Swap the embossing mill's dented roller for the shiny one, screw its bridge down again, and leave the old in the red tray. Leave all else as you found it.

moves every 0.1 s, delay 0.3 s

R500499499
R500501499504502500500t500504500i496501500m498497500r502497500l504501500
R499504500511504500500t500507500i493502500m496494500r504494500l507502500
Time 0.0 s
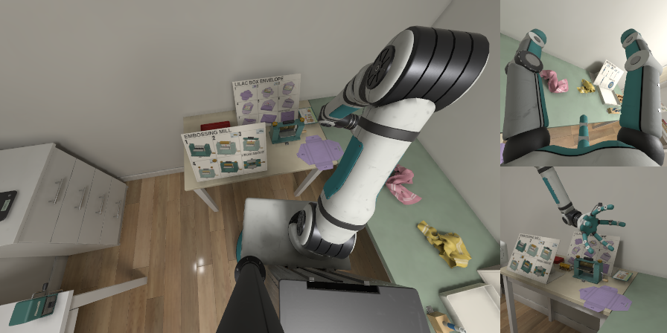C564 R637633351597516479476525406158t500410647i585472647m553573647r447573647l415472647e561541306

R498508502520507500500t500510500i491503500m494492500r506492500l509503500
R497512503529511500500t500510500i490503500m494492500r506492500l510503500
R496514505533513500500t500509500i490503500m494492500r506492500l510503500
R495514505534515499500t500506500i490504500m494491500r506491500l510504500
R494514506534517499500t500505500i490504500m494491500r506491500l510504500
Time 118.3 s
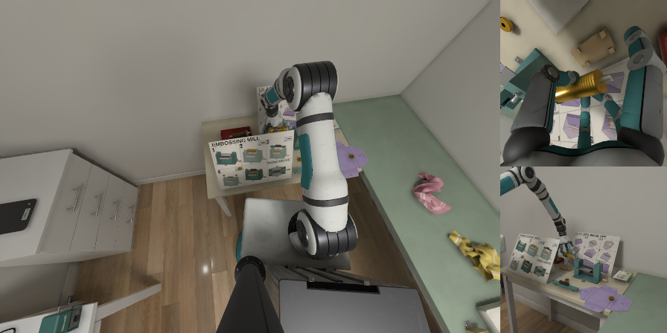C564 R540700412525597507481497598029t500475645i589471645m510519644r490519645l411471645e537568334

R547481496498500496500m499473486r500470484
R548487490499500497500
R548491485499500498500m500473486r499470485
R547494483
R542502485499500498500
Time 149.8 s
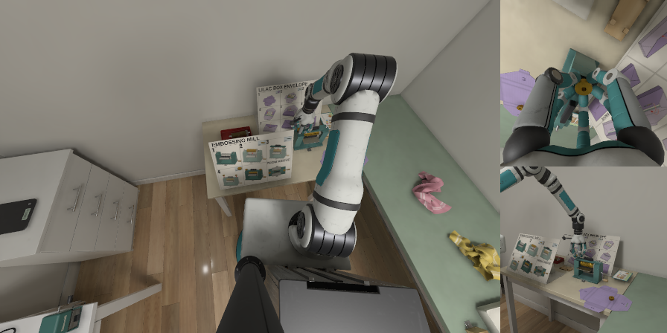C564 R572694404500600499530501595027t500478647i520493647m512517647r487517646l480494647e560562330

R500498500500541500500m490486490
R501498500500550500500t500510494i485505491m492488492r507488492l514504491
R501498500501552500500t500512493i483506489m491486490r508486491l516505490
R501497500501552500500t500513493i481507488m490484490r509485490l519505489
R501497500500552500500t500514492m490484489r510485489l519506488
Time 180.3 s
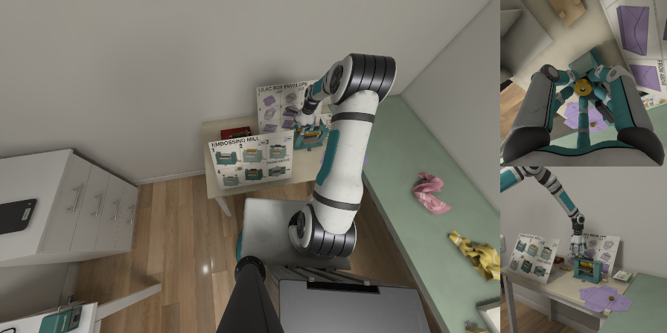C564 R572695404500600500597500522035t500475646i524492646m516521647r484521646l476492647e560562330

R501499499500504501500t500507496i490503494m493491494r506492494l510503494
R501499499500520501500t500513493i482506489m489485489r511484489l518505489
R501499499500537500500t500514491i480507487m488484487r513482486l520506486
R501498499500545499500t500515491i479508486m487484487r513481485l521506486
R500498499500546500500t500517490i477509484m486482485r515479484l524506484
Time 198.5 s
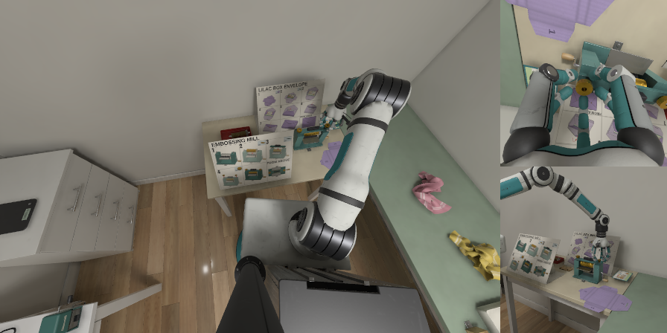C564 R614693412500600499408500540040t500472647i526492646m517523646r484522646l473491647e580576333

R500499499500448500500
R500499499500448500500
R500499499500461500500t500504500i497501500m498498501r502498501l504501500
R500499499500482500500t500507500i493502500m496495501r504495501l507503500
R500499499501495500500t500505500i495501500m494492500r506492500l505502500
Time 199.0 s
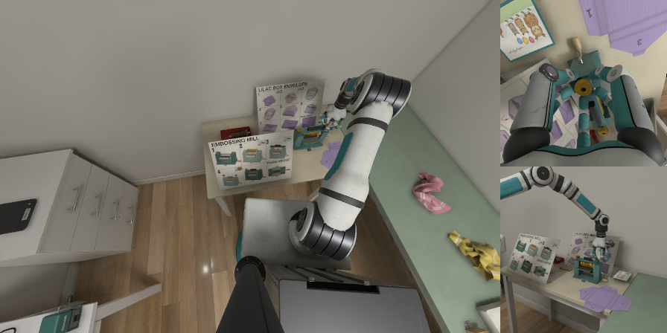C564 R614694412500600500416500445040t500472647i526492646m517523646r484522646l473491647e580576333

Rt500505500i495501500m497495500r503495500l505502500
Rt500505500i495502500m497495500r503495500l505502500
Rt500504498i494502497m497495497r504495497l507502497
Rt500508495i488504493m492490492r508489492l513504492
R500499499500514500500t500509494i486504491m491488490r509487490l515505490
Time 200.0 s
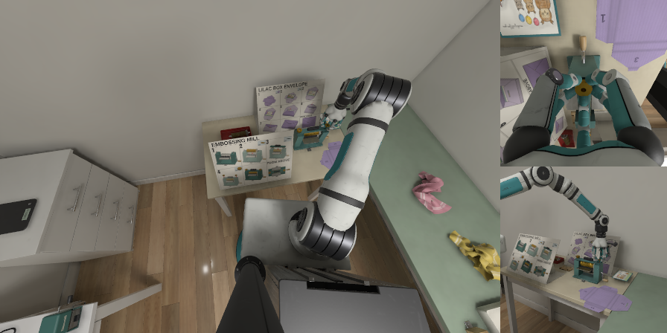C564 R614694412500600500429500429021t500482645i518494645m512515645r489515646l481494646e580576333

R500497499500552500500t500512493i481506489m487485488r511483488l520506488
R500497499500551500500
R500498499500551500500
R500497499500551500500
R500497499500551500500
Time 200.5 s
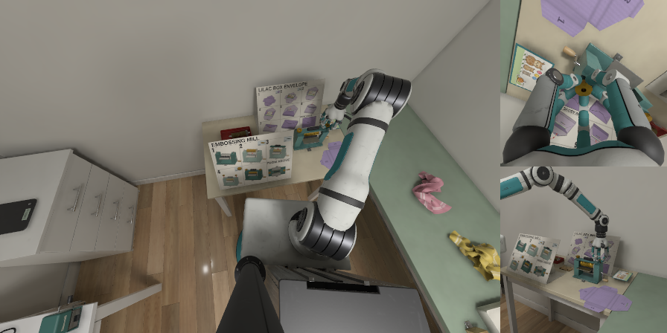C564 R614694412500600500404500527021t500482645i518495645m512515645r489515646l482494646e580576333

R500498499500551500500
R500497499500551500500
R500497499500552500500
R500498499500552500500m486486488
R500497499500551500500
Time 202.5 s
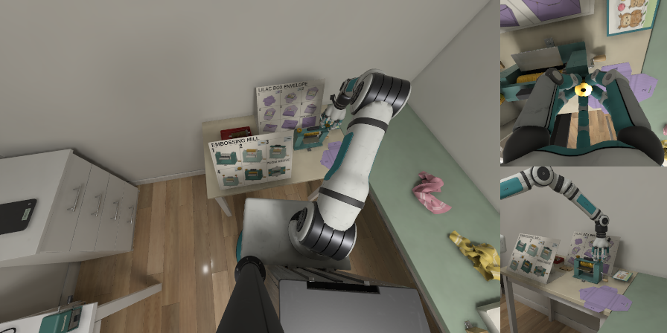C564 R614694412500600500553500415021t500482645i517494645m511515645r489515646l482494646e580576333

R500497499500518499500t500499500i500500501m499500500r500499500l501500500
Ri501500500m500501500r499500500l499500500
Rt500499500
R500499499500485500500t500499500i500500499m500500499r500500499l500500499
R500500499500464500500t500499500i501499499m501501499r500501499l499499499
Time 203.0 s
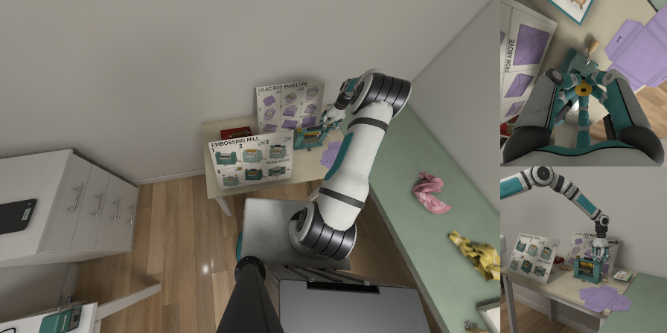C564 R614694412500600500482500402022t500481645i518494646m511515646r488516646l481494646e580576333

R499500498500452500500t500495500i505498500m503504500r497505499l495498500
R499499498500448500500t500494500i507497500m504505500r497506499l494498500
R500499499500447501500t500495501i506498501m503505501r497505500
R500499499500448501500t500497501m502503501
R500500499500448500500t500498501r500501501l499500501
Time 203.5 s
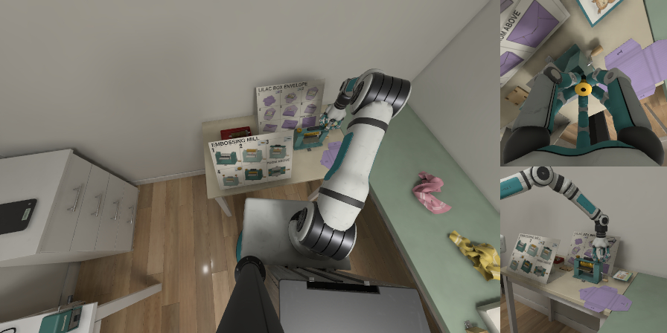C564 R614694412501600500517500401027t500479645i520494645m512517645r486517646l479493646e580576333

R500499499500448500500i501500501
R500499499500448500500r500500501
R500499499500448500500
R500499498500448500500
R500499499500448500500
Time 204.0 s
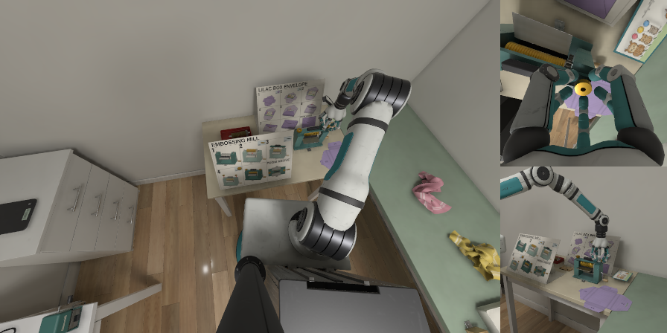C564 R614694412500600500592500460039t500473646i526491646m516522646r484523646l473491646e580576333

R500499499500448500500
R499499499500448500500
R499499499500448500500
R500499499500448500500
R500499499500448500500
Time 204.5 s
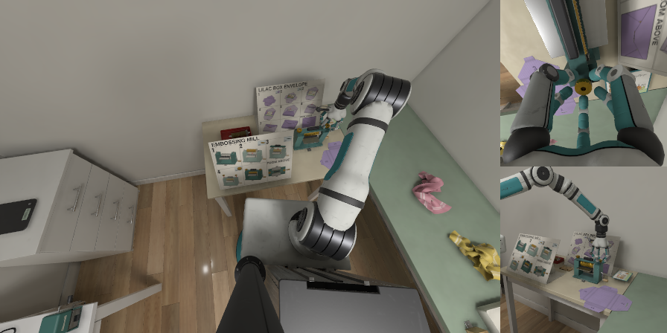C564 R614694412500600500578500562039t500473646i527491647m516522646r483523647l473492647e580576333

R500499499500448500500
R500498499500448500500
R500499499500448500500
R500499499500448500500
R500499499500448500500
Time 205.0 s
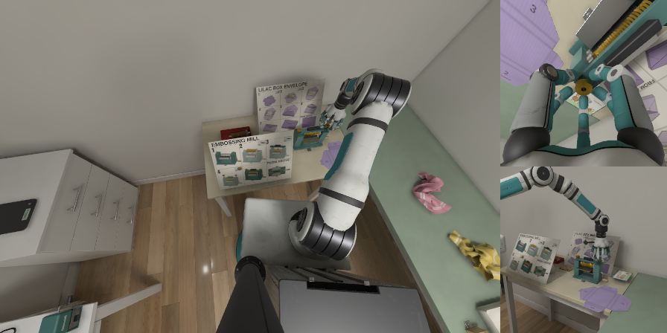C564 R614694412500600500491500600039t500473646i527491647m516522646r483523647l473492647e580576333

R500499499500448500500
R499499498500448500500
R499499498500448500500
R500499499500448500500
R500499499500448500500
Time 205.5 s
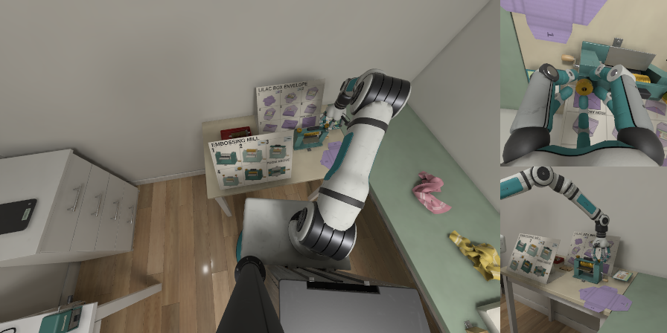C564 R614694412500600500412500547039t500473646i527491647m516522646r483523647l473492647e580576333

R500499499501447500500
R500498499501447500500
R500499499500454500500t500502500i497501500m499499500r502498500l503501500
R500499499500474500500t500506500i494502500m497496500r504495500l505502500
R500499499500491500500t500506500m495493500l505502500
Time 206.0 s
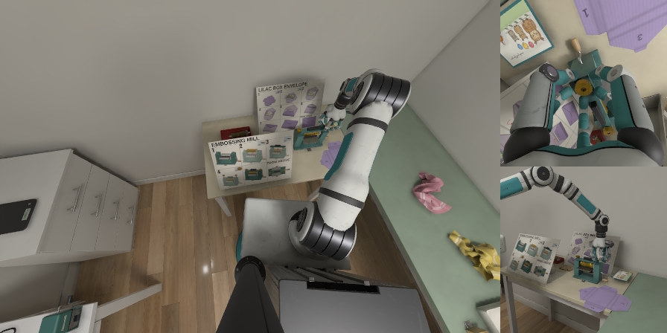C564 R614694412500600500413500452039t500473646i527491647m516522646r483523647l473492647e580576333

Rt500505500i495502500m498496500r503495500l506502500
Rt500505500i495502500m497496500r503495500l506502500
Rt500502499i497501498m499498499r502497498l503501498
Rt500505497i492502495m495493496r505492495l508502495
R500499499500507500500t500509495i487504493m492489493r509488492l513504492
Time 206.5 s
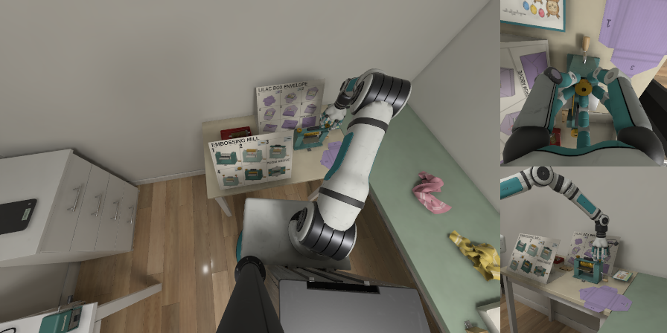C564 R614694412500600500442500419027t500478647i521493647m512517646r487518647l478493647e580576333

R500499499500526500500t500510494i486505492m491488492r509487491l514504492
R500498499500543500500t500509495i488505493
R500498499500550500500t500510495i486506492m491488492r509486491l515504492
R500498499500551500500t500512494i484506491m489486491r510484490l517505491
R500498499500552499500t500513493i482507489m488485489r511482488l519505489
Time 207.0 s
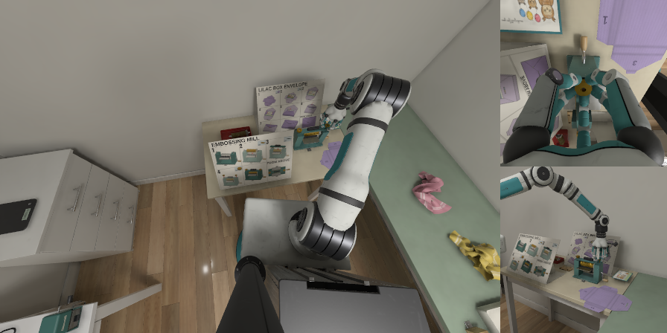C564 R614694412500600500434500425022t500481646i518494645m511515645r489516646l482495645e580576333

R500498499500552499500
R500498499500551500500m488484488
R500498499501551500500i483508489
R500498499500551500500
R500498499500551500500
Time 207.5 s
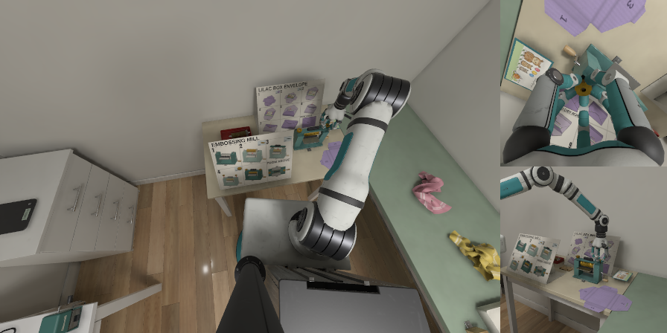C564 R614694412500600499402500519021t500482645i517494645m511514645r489516646l482495645e580576333

R501498499500551500500
R501498499500551500500
R501498499500552500500
R500498499500552500500
R500498499500551500500
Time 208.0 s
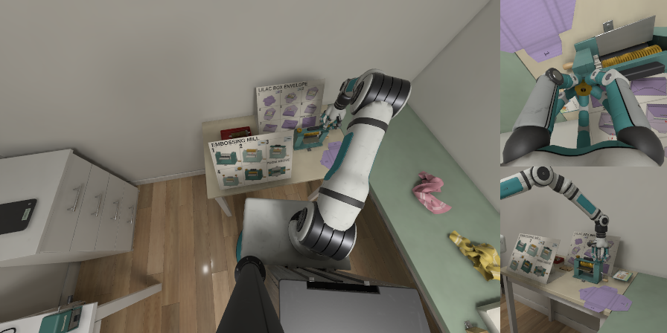C564 R614694412500600500460500592021t500482645i517494645m511514645r489516646l482495645e580576333

R501498499500551500500
R501498499500551500500
R501498499500551500500
R500498499500551500500
R500498499500552500500
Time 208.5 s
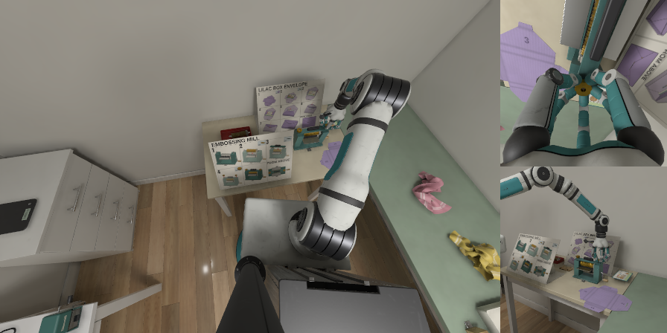C564 R614694412500600500553500585021t500481645i517494645m511514645r489516646l482495645e580576333

R500498498500552500500
R500498498500551499500t500514492i484509490r510481488l519504489
R500498499500551499500
R500498499500551500500
R500498498501551500500
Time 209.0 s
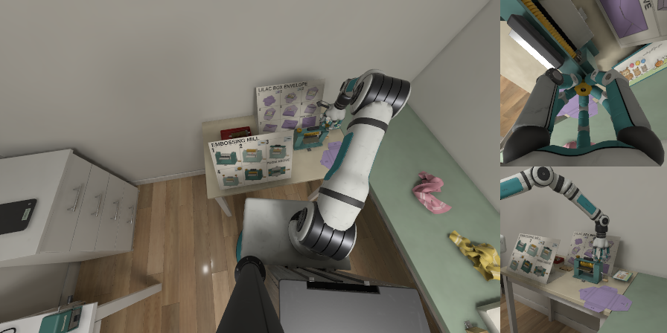C564 R614694412499600500600501503021t500481645i517494645m511514645r489516646l482495645e580576333

R500498498501551500500
R500498499500551500500
R500498499500552500500
R500498499500552500500
R500498499500545500500t500509495i489505494m492489493r508488493l513503493
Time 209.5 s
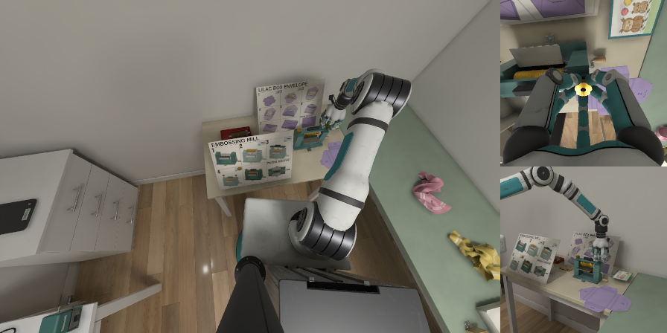C564 R614694412500600500559500420021t500481645i517494645m510514645r488515646l482494645e580576332

R500498499500526500500t500502499i497501499m498497499r502497499l503501499
Rt500499500i501500500m501500500r499500500l499500500
Rr499500500
R499499499500493500500t500499499i501500499m500501499r500500499
R499499499500473500500m500501499r500500499l500499499
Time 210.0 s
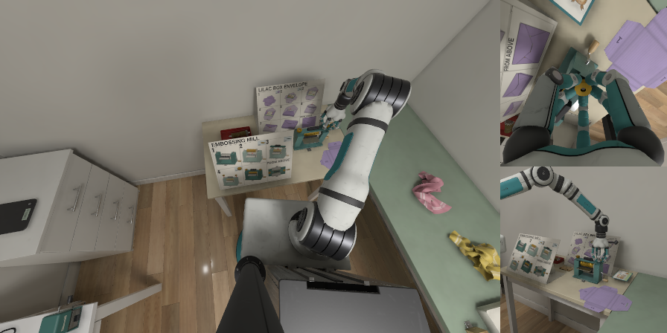C564 R614694412500600500483500402022t500481646i517494645m510515646r488516646l482494646e580576333

R500499499500455500500t500497499i503499499m502503499r498503499l497499499
R500499499500449500500t500493501i506498501m505505500r497505500l493498500
R500499499500448500500t500494501i506498501m505506500l492498500
R500499499500448500500i505498501m503504501l495499501
R500499499500448500500t500499501i503499501
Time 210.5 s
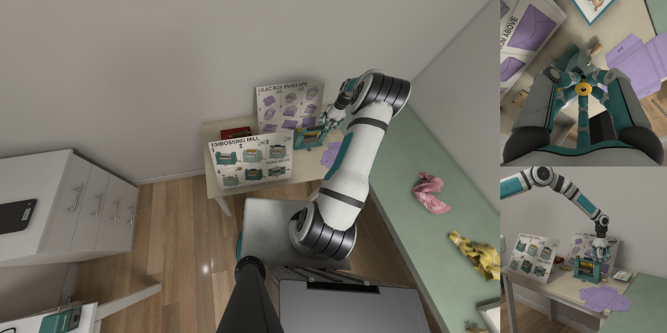C564 R614694412500600500519500402027t500478645i519494645m512518645r487517646l480493646e580576333

R500499498500448500500l500500501
R499499498500448500500m500500501
R500499499500448500500r500501500
R500499499500448501500
R500499499500448501500
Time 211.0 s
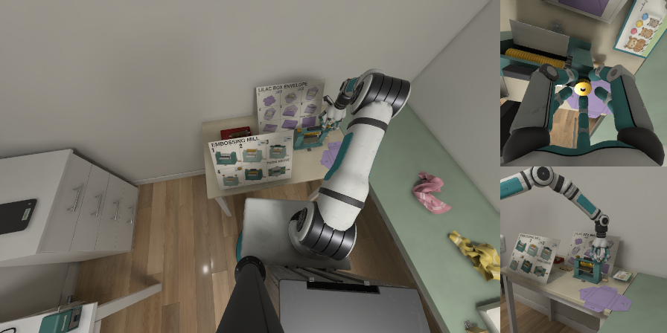C564 R614694412500600500592500461039t500472647i526491646m516523646r484522646l473491646e580576333

R500499499500448500500
R500499499500448500500
R500499499500447500500
R500499499500448500500
R499499499500448500500
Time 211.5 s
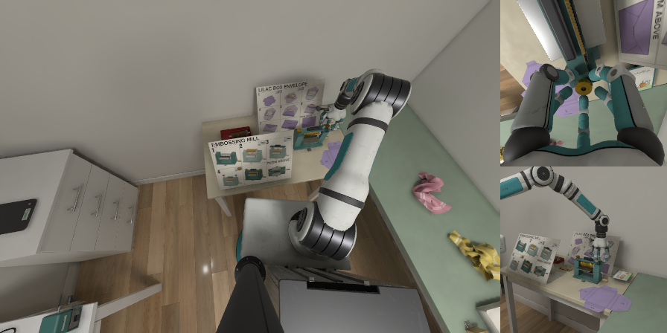C564 R614694412500600500583500556040t500473647i526491646m516523647r484523646l473491647e580576333

R499499499500448500500
R500499499500448500500
R500499499500448500500
R500499499500448500500
R500499499500448500500
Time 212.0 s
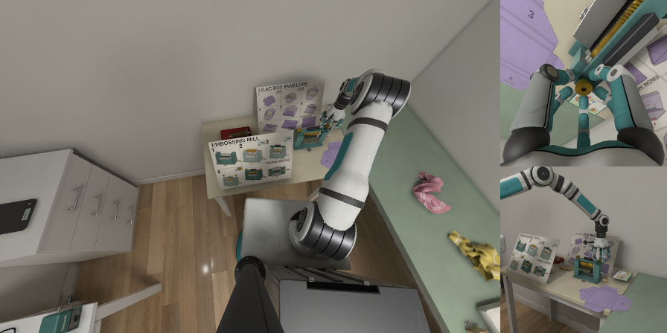C564 R614694412500600500499500600040t500473647i526491646m516523647r484523646l473491647e580576333

R500499499500448500500
R500499499500448500500
R500499499500448500500
R500499499500448500500
R499499499500448500500
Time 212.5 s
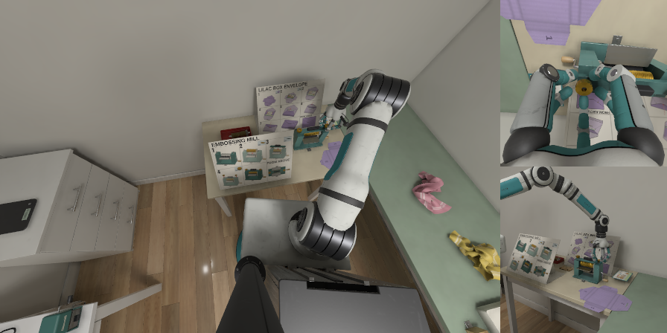C564 R614694412500600500416500554040t500473647i526491646m516523647r484523646l473491647e580576333

R499499499500448500500
R500499499500448500500
R500499499500449500500t500501500i499500500m499499500l501500500
R500499498500465500500t500505500i496502500m497496500r502497500l504501500
R500498498501485500500t500505500i493503500m497495500r504494500l508502500
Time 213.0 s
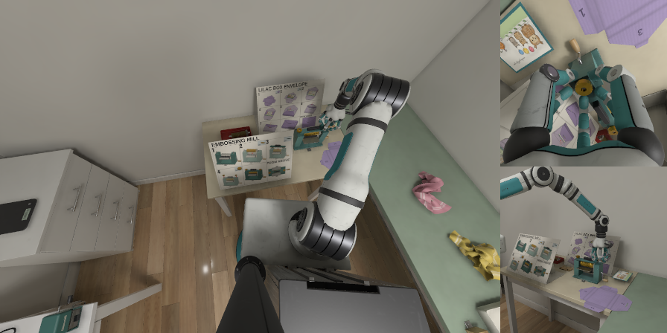C564 R614694412500600499409500459040t500473647i526491646m516523647r484523646l473491647e580576333

Rt500505500i495502500m497495500r505492500l505502500
R500499499t500505500i495501500m497495500r503496500l505502500
Rt500505500i495501500m497495500r503496500l505502500
Rt500503498i495502497m497495497r503496497l506502497
R500499499500501500500t500507495i490504494m493491493r506491494l511504493
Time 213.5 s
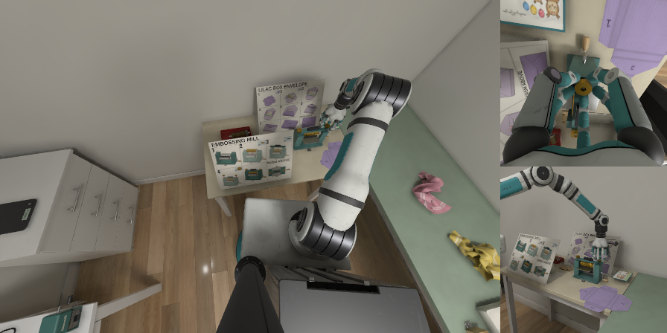C564 R614694412500600500442500419029t500478647i521493647m513519647r487518647l479493647e580575333

R500500499500517500500t500509494i487504492m491488491r508488492l515505491
R500499499500538500500
R500498499500549500500t500509495i486504492m490488492r508488492l515505492
R500498499500551500500t500511494i484505491m488487490r509486490l517506490
R500498499500551500500t500512494i482506490m487485489r511484489l518507489
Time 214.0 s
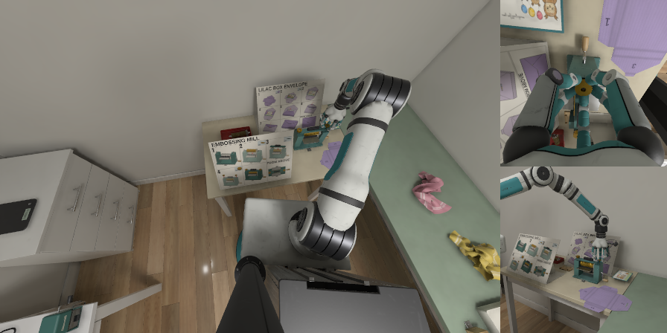C564 R614694412500600500433500426022t500481645i518494645m512515646r489515646l482494646e580576333

R500498499500551500500t500513493i482506489m486484488r511484488l519507488
R500498499500552500500
R500498499500552500500
R500498499500551500500
R500498499500551500500
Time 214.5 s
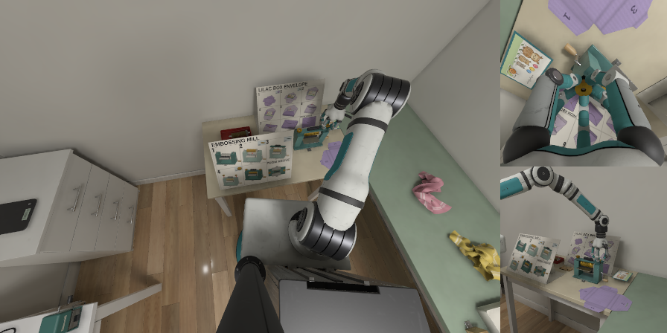C564 R614694412500600500400500501021t500481645i517494645m512515646r490515645l482494646e580576333

R500498499500551500500
R500498499500551500500
R500498499500551500500
R500498499500552500500
R500498499500552500500
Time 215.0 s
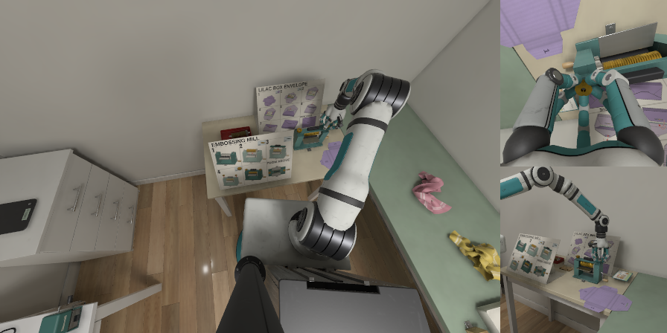C564 R614694412500600499453500588021t500482645i517495645m512515646r490515645l482494646e580576333

R500498499500551500500
R500498499500551499500
R500498499500551499500
R500498499501551500500m485485488r510484489l519508488
R501498499501551500500
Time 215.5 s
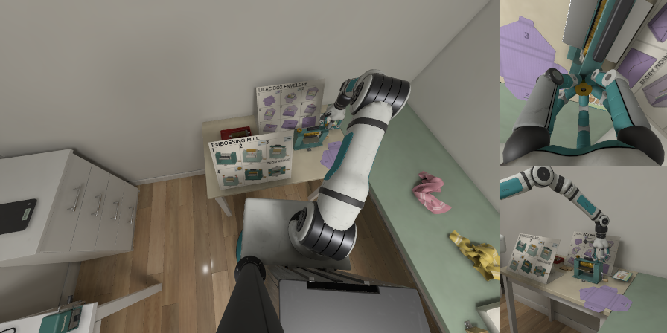C564 R614695412499600500538501592021t500482645i517495645m512515646r490515645l482494646e580576333

R501498499500551500500
R500498499500552500500
R500498499500552500500
R500498499500551500500
R500498499500551500500
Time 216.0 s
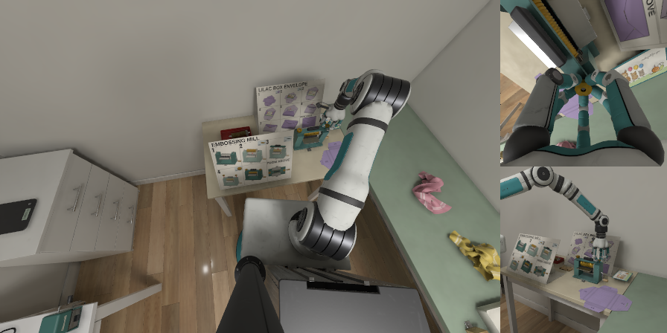C564 R614695412500600500599500512021t500481645i517495645m511515646r489515645l482494646e580576333

R500498499500551500500
R500498499500551500500
R500498499500551499500
R500498499500551499500i482505489m486485488l519509488
R500498499500550500500t500511494i484504491m488487490r510486490l516508490
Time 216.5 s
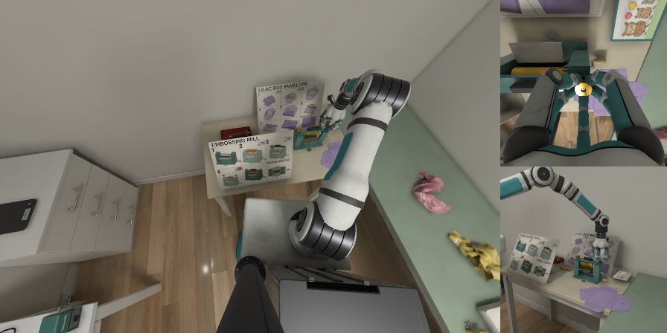C564 R614695412500600500565500424021t500482645i517495645m511515646r489515645l482494646e580576333

R500498499500535500500t500504498i493502497m495494497r504494497l507503497
R500498499500515500500t500499500i501500500m499500500r500499500l500499500
Rm500501500r499500500
R500498499500498500500r500500499l500500499
R500499499500481500500t500499499i500500499m500500499r500500499l500500499
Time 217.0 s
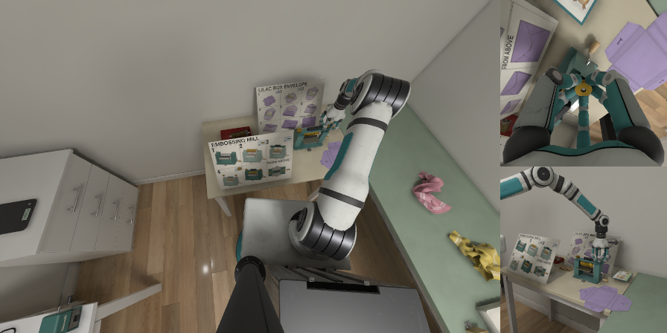C564 R614695412500600500484500401022t500481645i517495645m511515646r489515645l482494646e580576333

R500499499500461500500t500498499i502499499m501501499r499501499l498500499
R499499498500451500500t500494500i506497500m504505499r497505500l494499500
R499499498501449500500t500494501i508497500m504505500r496506500l493499500
R500499499501448500500i506498501r497505501l495499501
R501499499500448500500t500497501i503499501m502503501
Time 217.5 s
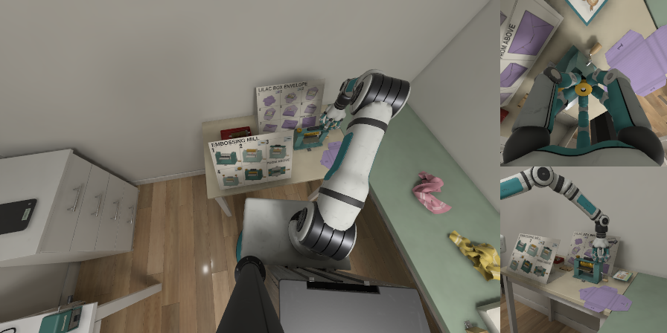C564 R614694412500600500510500401026t500479645i520494645m512517646r487517646l480492646e580576333

R500500499500449500500
R500500499500449500500
R500499499500449500500
R500498499500449500500
R500499499500448500500
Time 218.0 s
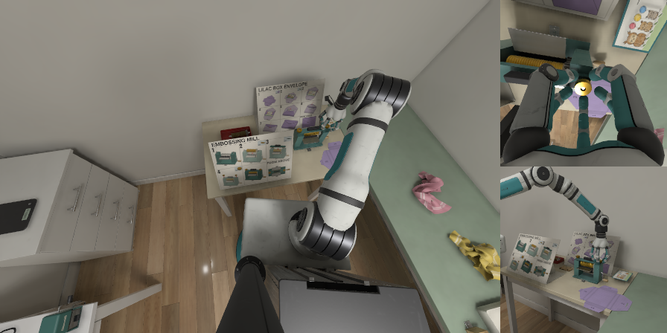C564 R614694412500600500588500453039t500472646i526491646m516522646r484523646l473491646e580576333

R500499499500448500500
R500499499500449500500
R500499499500449500500
R499499499500449500500
R499499499500449500500
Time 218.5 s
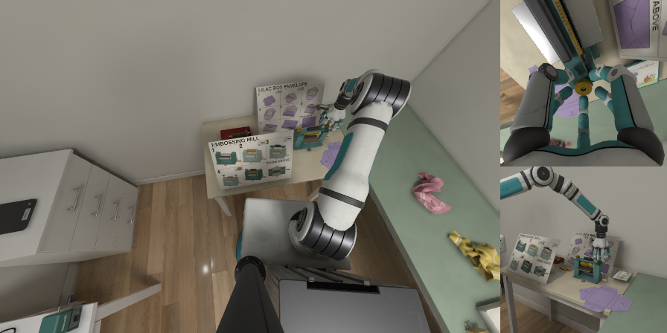C564 R614694412500600500588500547040t500472646i526491646m517523646r484523646l473491646e580576333

R500499499500448500500
R500499499500448500500
R500499499500449500500
R500499499500449500500
R500499499500449500500
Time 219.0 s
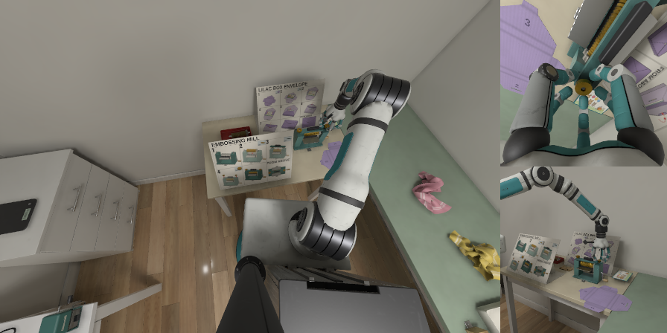C564 R614694412500600500511500599040t500472646i526491646m517523646r484523646l473491646e580576333

R500499499500449500500
R499499498500449500500
R499499498500463500500t500503500i497501500m498497500r502497500l504501500
R500498499500484500500t500507500i494502500m496495500r504494500l507502500
Rt500510500i491503500m494492500r506492500l509503500
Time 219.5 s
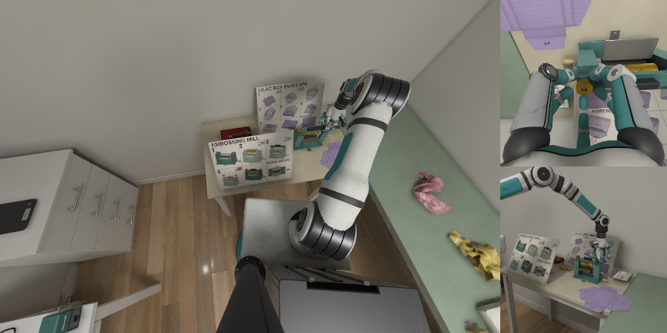C564 R614694412500600500424500565040t500472646i526491646m517523646r484523646l473491646e580576333

R500499499t500504500i496501500m497496500r503496500l505502500
Rt500504500i496501500m497496500r503496500l505502500
Rt500503498i496501497m497496497r503495497l505502497
Rt500510495i487504493m492489492r508488492l513504492
R500500499500515500500t500517490i478507486m486481485r514480485l522507485
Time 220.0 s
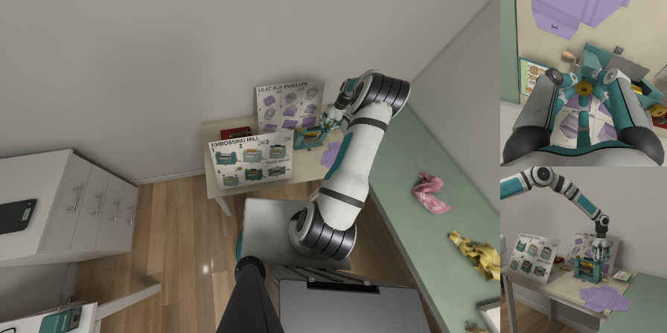C564 R614694412500600499407500536026t500480647i520494646m512517647r488517647l481494647e580576333

R500499499500536499500t500522486i473509481m483476480r518475479l528509479
R500498499501548499500r517476480l527509480
R500498499501552500500
R500498499500552500500r515475480l527508481
R500498499500551500500i474510481
